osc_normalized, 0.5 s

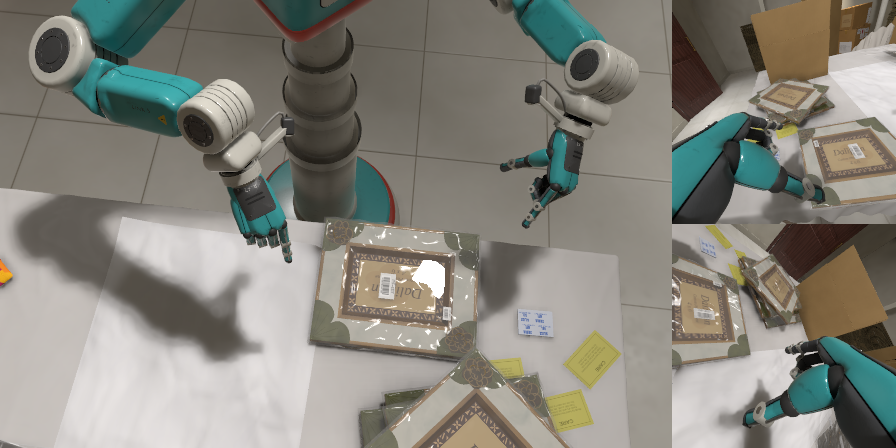R 282 -276 177, 1 0 -100, 98 -18 1, 47, tips 10 -8 81, 10 69 82, 4 29 49, -7 26 44, -14 26 40. L 426 -19 181, -26 -59 -77, -91 42 -1, 47, tips 10 8 81, 10 -69 82, 4 -29 50, -7 -26 44, -14 -25 40. Camera 548 -388 849, -31 24 -92, 62 79 0

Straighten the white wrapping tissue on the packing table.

[0.002, 0.002, -0.288, 0.000, 0.000, 0.000, -0.49, 0.000, 0.000, 0.000, 0.000, 0.000, 0.000, 0.000, 0.000, 0.000, 0.000, 0.000, 0.000, 0.000, 0.000, 0.000, -0.001, 0.003, -0.286, 0.000, 0.000, 0.000, -0.48, 0.000, 0.000, 0.000, 0.000, 0.000, 0.000, 0.000, 0.000, 0.000, 0.000, 0.000, 0.000, 0.000, 0.000, 0.000]
